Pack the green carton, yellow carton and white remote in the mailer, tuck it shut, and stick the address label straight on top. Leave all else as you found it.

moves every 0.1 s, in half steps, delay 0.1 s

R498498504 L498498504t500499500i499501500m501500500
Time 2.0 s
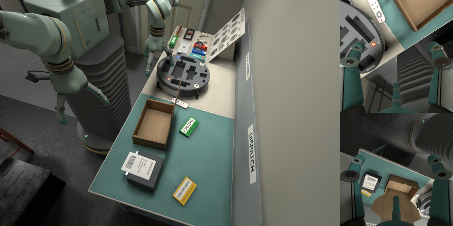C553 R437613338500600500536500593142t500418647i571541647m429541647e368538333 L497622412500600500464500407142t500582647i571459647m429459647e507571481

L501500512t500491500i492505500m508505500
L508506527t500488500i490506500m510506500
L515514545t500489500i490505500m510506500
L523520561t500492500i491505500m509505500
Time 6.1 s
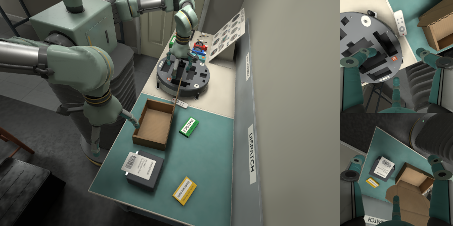C553 R466613314500600500527500596142t500418647i571541647m429541647e398538302 L524629416500600500473500404098t500557646i549472646m451472646e522576486

R500498500
Re506508492
R498498502e505528478
Re506546466
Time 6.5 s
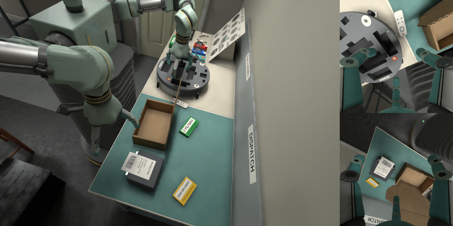C553 R466613314500600500527500596142t500418647i571541647m429541647e398539302 L524629416500600500474500404098t500557646i549472646m451472646e522576486

Re508554460
Re512554463
Re514552467
R488502495t500508500i493496500m507496500e500552470 L508500506500502500500
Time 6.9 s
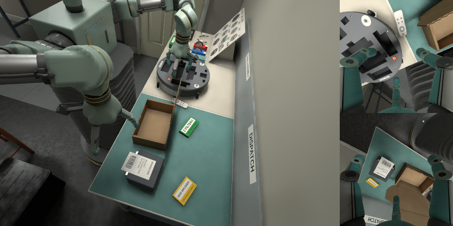C553 R466613314500600500527500596142t500418647i571541647m429541647e398548295 L524629416500600500474500404098t500557646i549472646m451472646e522576486

R467510484500498500500t500512500i490494500m510494500e475554475 L523504511500506500500
R442520467500494500500t500511500i490494500m510494500 L547506515500510500500
R423530453500492500500t500508499i491495499m509495499 L567508518500512500500
R423534449500490500500t500506500i491495500m509495500e431594476 L575506516500514500500
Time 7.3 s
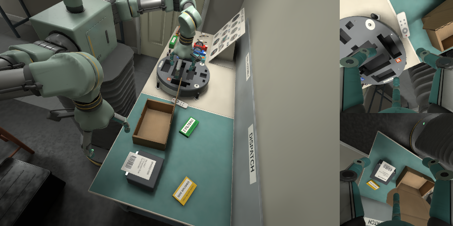C553 R459616310500600500525499597123t500430647i560535647m440535647e393558290 L529630418499600500469500405098t500557646i549472646m451472646e522576487

R437534454500490500500t500505500i491495500m509495500e447592481 L571504512498512498500
R450530459498488502500t500506500i496498500m504498500e458564492 L564502510498512498500
R456528461498488502500t500507500i496498500m504498500e458534504 L562502508500510498500
R457536453498484502500t500502500i499499500m501499500e449504515 L570500508500510500500
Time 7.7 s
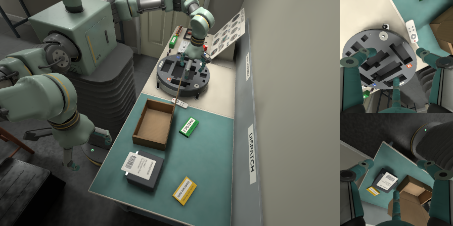C553 R449623301501600501518499598105t500438647i551530647m449530647e382575286 L542632419500600500462500407098t500557646i549472646m451472646e522576487

R455548439498480500500t500506501i486492500m514492500 L584498507500512500500
R468560428498472500500t500502500i498499500m502499500 L594496505500512498500
R496562428500466500500i498499500m502499500 L594494503500512498500
R534558436500462502500t500501499i505503499m495503499 L586492503500512498500
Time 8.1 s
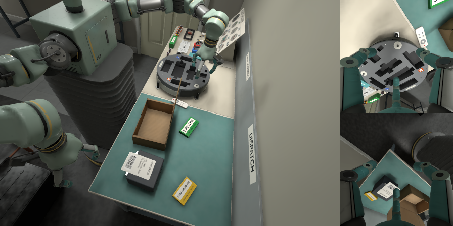C553 R443632290501600500504500600091t500443647i545526647m455526647e372575290 L558631420499600500456500410098t500557646i549472646m451472646e523576482

R569550450498460502500i503502500m497502500 L570494502500510498500
R588540463498462502500t500501500e601638456 L550496503
R585530479498470500500e608670462 L526496503
R577520490500478498500 L508496504498502500500
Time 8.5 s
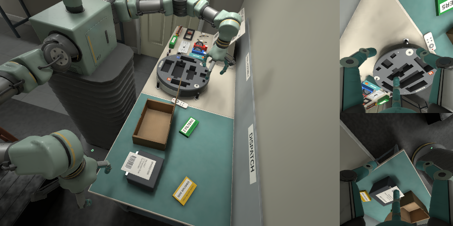C553 R455641280499600500479500598096t500444647i549528647m451528647e383586284 L571631420500600500451500413098t500557646i549472646m451472646e523575473

R576510498498478498500
R590510503498476498500
R610512504498472500500e622530503
R624512507498470500500e628506507
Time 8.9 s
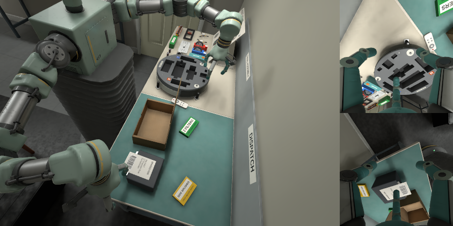C553 R470644279500600501465499594097t500444647i549528647m451528647e401608282 L571630420500600500450500413098t500557646i549472646m451472646e523575472

R628510507498468500500e625490513
R626510511498470498500e621482519
R623510515498470498500e621474525
R623512517498470498500e620468533
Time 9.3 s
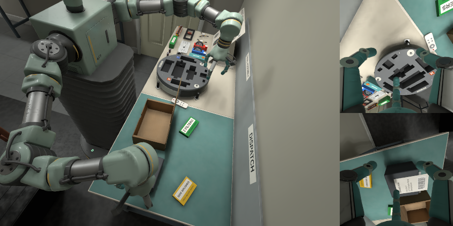C553 R494647280499600501447499585097t500444647i549528647m451528647e424607283 L571631420500600500450500413098t500557646i549472646m451472646e523575472

R623514519498470498500e624472543
R623518521500470498500e627482555
R621526521500470498500e628498569
R603536518500472498500
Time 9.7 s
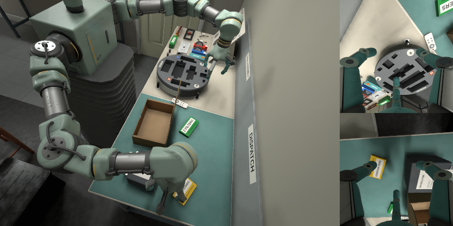C553 R518651283499600501432499573097t500444647i549528647m451528647e445602290 L571631420500600500450500413098t500557646i549472646m451472646e523575472

R581546517498476498500
R545554511498484498500
R520556507
R502538502
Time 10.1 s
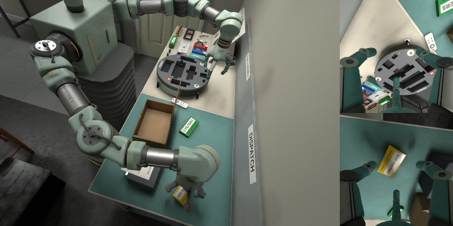C553 R532659285500600500422499563097t500444647i549528647m451528647e462604301 L571631420500600500450500413098t500557646i549472646m451472646e523575472

hold
hold
hold
hold
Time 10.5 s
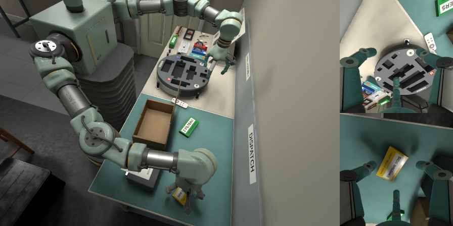C553 R532663285500600500422500563097t500444647i549528647m451528647e463607302 L571631420500600500450500413098t500557646i549472646m451472646e523575472

hold
R496496504
R494494506 L496500502
hold
hold
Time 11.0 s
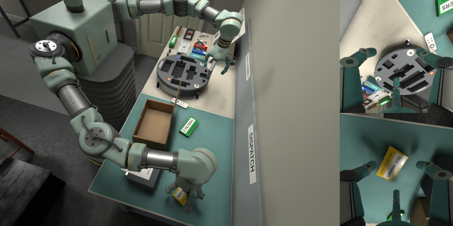C553 R532663285500600500422500563097t500444647i549528647m451528647e462607302 L571631420500600500450500413098t500557646i549472646m451472646e523575472

hold
R502514502500498500500
R506530498
R506542500
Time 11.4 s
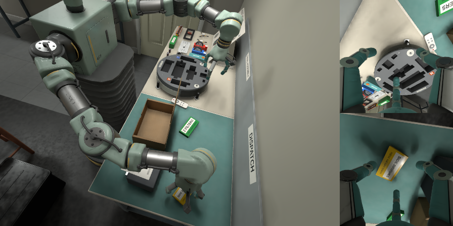C553 R532664285500600500422500563097t500444647i549528647m451528647e462607302 L571631420500600500450500413098t500557646i549472646m451472646e523575472

R504538500
R500530504
R498522504
R496512504
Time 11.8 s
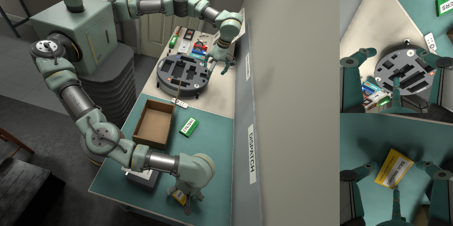C553 R533672285500600500422500562097t500444647i549528647m451528647e465611304 L571631420500600500450500413098t500557646i549472646m451472646e523575472

hold
hold
Rt500504500i497498500m503498500
Rt500512500i490494500m510494500
hold
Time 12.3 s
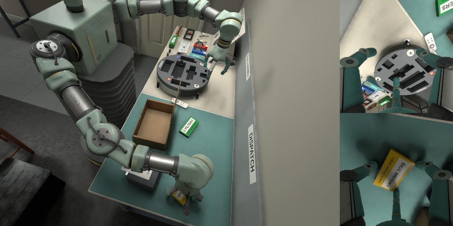C553 R533673285500600500422500562093t500446647i547527647m453527647e465612305 L571631420500600500450500413098t500557646i549472646m451472646e523575472

Rt500510500i490494500m510494500
Rt500503500i498498500m502498500
Rt500503499i496497499m504497499
Rt500507498i493495498m507495498
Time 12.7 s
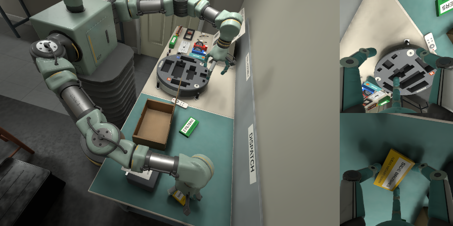C553 R533673285500600500422500562075t500454647i539523647m461523647e465612305 L571631420500600500450500413098t500557646i549472646m451472646e523575472

Rt500509498i490493498m510493498
Ri492494498m508494498
Rt500512498i492492498m508493498
Rt500513498m505493499
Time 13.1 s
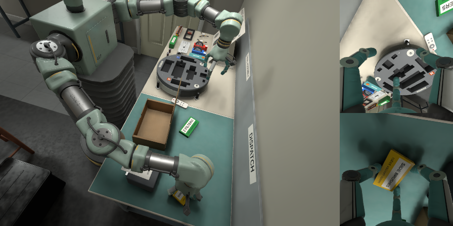C553 R533673285500600500422500562068t500455646i535522646m466521646e465612305 L571631420500600500450500413098t500557646i549472646m451472646e523575472

Rt500512498
Ri494491499
hold
R496494504
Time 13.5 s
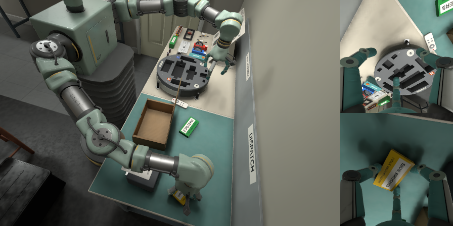C553 R533673285500600500422500562067t500455646i535522646m467521646e465612305 L571631420500600500450500413098t500557646i549472646m451472646e523575472

R496480504i495490498m503492499
R496464504
R492442504500498500500
R482428505
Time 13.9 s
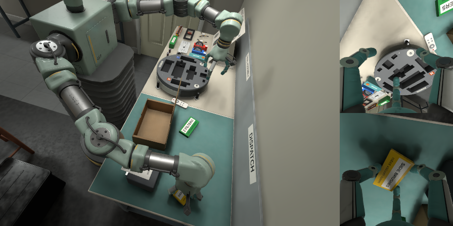C553 R533670285500600500422500562067t500455646i535521646m466520646e464611304 L571631420500600500450500413098t500557646i549472646m451472646e523575472

R456418503500494500500i496490498m502493499
R430416506500490500500
R405422511500486500500
R395432518500486502500
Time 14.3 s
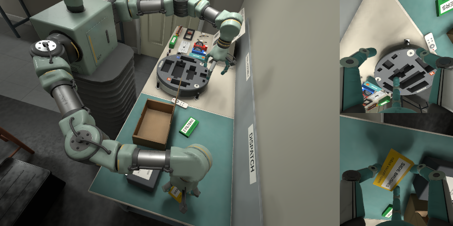C553 R525656285500600500419500559067t500455646i535521646m466520646e456604297 L571631420500600500450500413098t500557646i549472646m451472646e523575472

R390442528502484502500e409484453
R390450538502484502500e410494461
R393460554502482500500m501492499e414496467
R400468568500484500500
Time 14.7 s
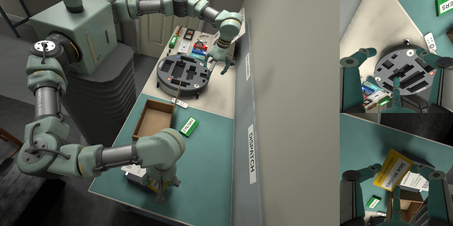C553 R505645290500600500414500550067t500455646i535521646m466520646e438600287 L571631420500600500450500413098t500557646i549472646m451472646e523576472

R413476587502484502500
R428482602502484502500
R449492615502484502500
R469496622502484502500
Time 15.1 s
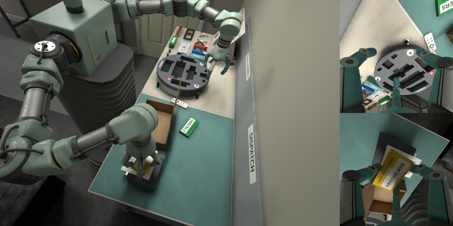C553 R490642306500600500409500541067t500455646i535521646m466519646e425600283 L571631420500600500450500413098t500557646i549472646m451472646e523576472

R491500626502484502500
R505502626500486500500
R515504625500486500500
R521506625500486500500
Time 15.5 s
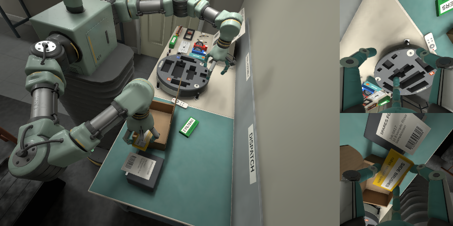C553 R488642328500600499405500532067t500455646i535521646m466519646e433601285 L571631420500600500450500413098t500557646i549472646m451472646e523576472

R525506624502486500500
R527508622502488500500
R528514612502490500500
R524520598500490500500
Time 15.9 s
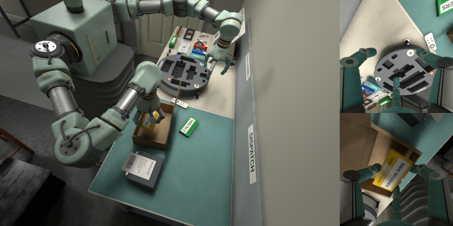C553 R493644350500600500403500524067t500455646i535521646m466519646e452604294 L571631420500600500450500413098t500557646i549472646m451472646e523576472

R516530567
R508536537
R499526512
R498512502
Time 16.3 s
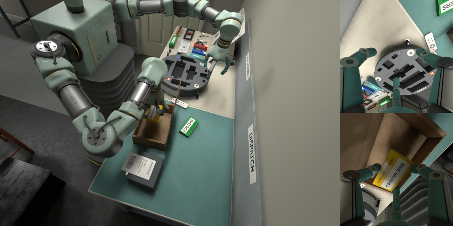C553 R497650362500600500402500521067t500455646i535521646m466519646e463608303 L571631420500600500450499413098t500557646i549472646m451472646e523576472

hold
hold
hold
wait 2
R498498500
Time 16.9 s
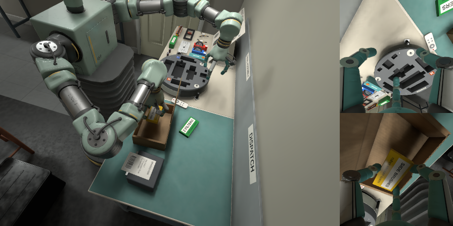C553 R497651362500600500402500521067t500455646i535521646m466519646e463610303 L571631420500600500450500413098t500557646i549472646m451472646e523576472

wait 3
R500518500500496500500
R502540498500494500500
R498562496
R496570498
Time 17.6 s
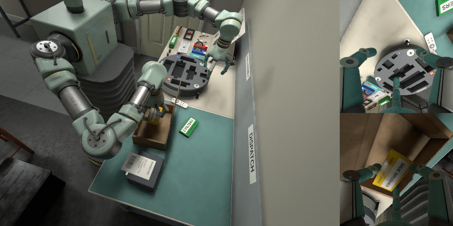C553 R497654361500600500402500519067t500455646i535521646m466519646e462612303 L571631420500600500450499413098t500557646i549472646m451472646e523576472

R494566500
R496554502
R498540502
R498530502
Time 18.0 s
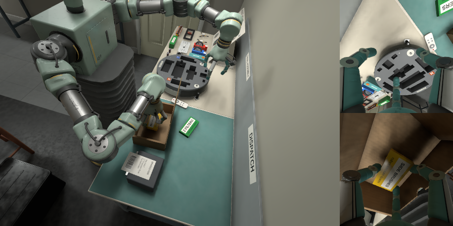C553 R496667361499600500402499518067t500455646i535521646m466519646e460619302 L571631420500600500450500413098t500557646i549472646m451472646e523576472

R498522502
R498514502t500509499i497494500m501495500
Rt500503500i499498500m500498500
Rt500499500i501500500m499500500
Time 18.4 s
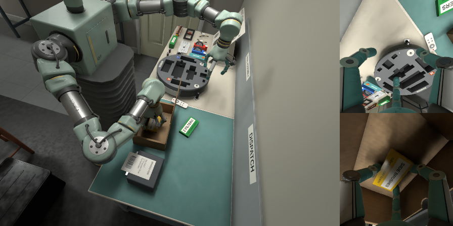C553 R497672361500600500402500518067t500455646i535521646m466520646e459622303 L571631420500600500450500413098t500557646i549472646m451472646e523576472

R498498502t500498500i502501500m498501500
Rt500497500i503501500m497502500
Rt500497500i504502500m496502500
Rt500494500i508504500m491505500
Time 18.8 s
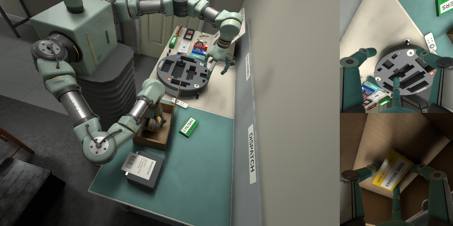C553 R497672361500600500402500518073t500451647i536522646m464521646e459623303 L571631420500600500450500413098t500557646i549472646m451472646e523576472

Rt500497500i507503500
Rt500499500
Rt500502500
hold
hold
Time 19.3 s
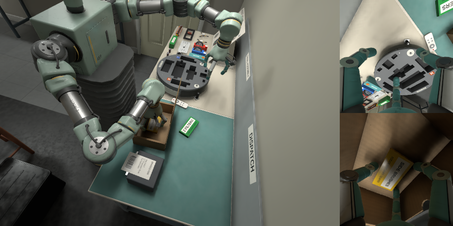C553 R497672361500600500402500518086t500448647i544526646m456526646e459623303 L571631420500600500450500413098t500557646i549472646m451472646e523576472

R498480500
R498460500
R500434502
R498420504t500504500i496498500m504498500
R498404508t500512500i490494500m511494500
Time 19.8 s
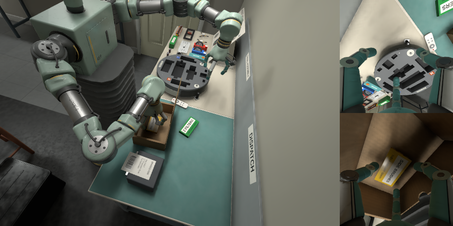C553 R497666361500600500402500518086t500449647i544526646m456526646e460619302 L571631420500600500450500413098t500557646i549472646m451472646e523576472

R493396514t500512500i490494500
R487406525t500512500i490494500m510494500
R480428533t500512500i490494500m510494500
R474460539t500512500i490494500m510494500
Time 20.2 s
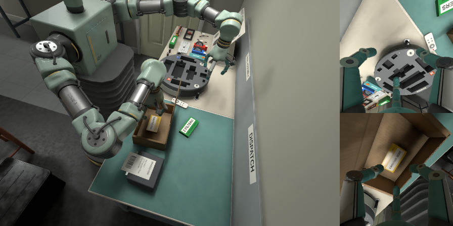C553 R496649363500600500402500518062t500461647i534520646m466520646e464608303 L571631420500600500450500413098t500557646i549472646m451472646e523576472

R474482537t500512500i490494500m510494500
R479496525t500506500i496497500m505497500
Rt500504500i496497500m504498500
R496498504i498499500m501499500
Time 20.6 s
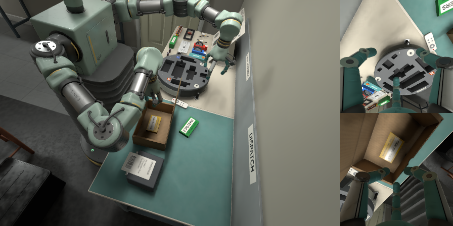C553 R492644369500600500402500518036t500475647i523513646m477514646e468605306 L571631420500600500450499413098t500557646i549472646m451472646e523576472

Rt500505498i494497498m505497498
Rt500502500i499500500m501499500
Rt500504499i496497499m505497499 B500500499
Rt500499500i500500501m499500500 B499503493
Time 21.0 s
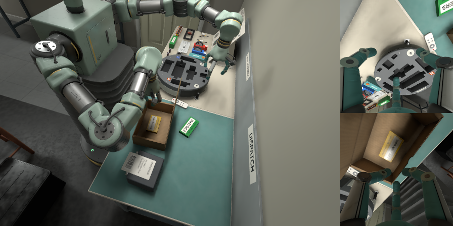C553 R491644369500600500402500518028t500479646i520511646m480512646e468605307 L571631420500600500450500413098t500557646i549472646m451472646e523576472

Rt500498501m500500501 B498508481
Rt500497501 B496514467
B495519455
B493524444
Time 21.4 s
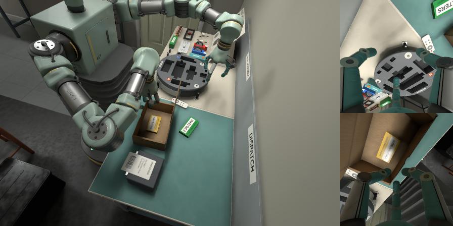C553 R488644368500600500403500523029t500478647i519511646m480511646e462605307 L571631414500600500446500416098t500557646i549472646m451472646e525576469

B493528434
B492531428
B492533424
B492533423
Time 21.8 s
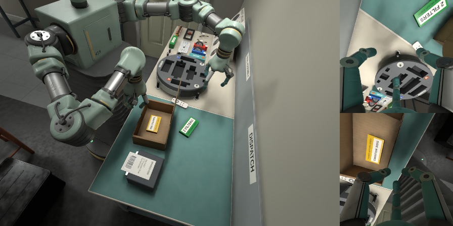C553 R477644366500600500409500541030t500477647i519511647m480511647e440605311 L566631397500600500431500427098t500557646i549472646m451472646e531576459

B492532424
B492531428
B493528434
R498498502 B494524443
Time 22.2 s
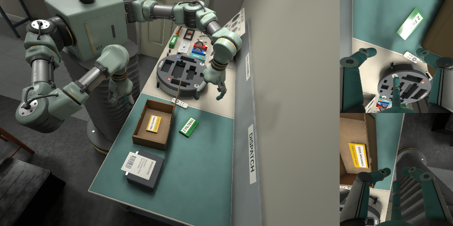C553 R463644367500600500420500560030t500477647i519511647m480511647e414605321 L557631378499600500417499444098t500557646i549472646m451472646e536576445

B495519455
B496514467
B498508481
hold
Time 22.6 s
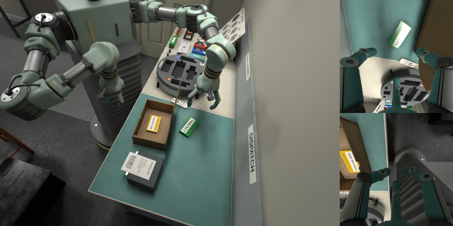C553 R454644369500600500429500570030t500477647i519511647m480511647e400605331 L549631367499600500410499456098t500557646i549472646m451472646e538576436

hold
hold
hold
hold
